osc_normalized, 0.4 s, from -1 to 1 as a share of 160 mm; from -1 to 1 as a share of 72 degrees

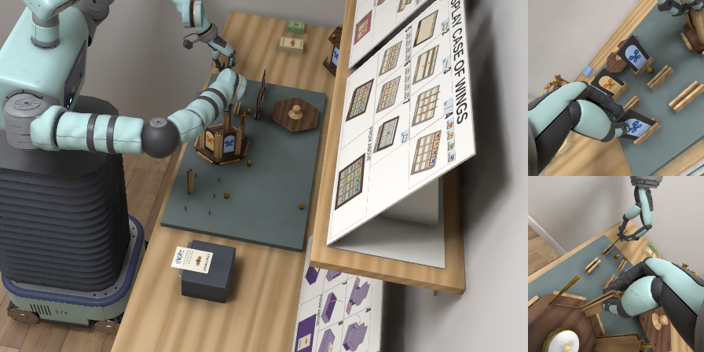R 507 115 931, -3 1 -100, 4 100 0, 5, tips 12 29 105, 20 45 106, 5 49 105. L 470 302 918, 0 1 -100, -100 5 0, 1, tips 13 -31 104, 20 -44 105, 5 -44 105. Base. Camera 636 -1214 2199, 0 65 -76, 99 10 9

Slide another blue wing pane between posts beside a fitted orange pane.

[-0.002, 0.000, -0.010, 0.000, 0.000, 0.000, 0.86, -0.005, -0.028, 0.005, 0.002, 0.026, 0.004, 0.000, 0.011, 0.002, 0.000, 0.000, 0.000, 0.000, 0.000, 0.000, 0.99, 0.000, 0.000, 0.000, 0.000, 0.000, 0.000, 0.000, 0.000, 0.000, 0.000, 0.000, 0.000]
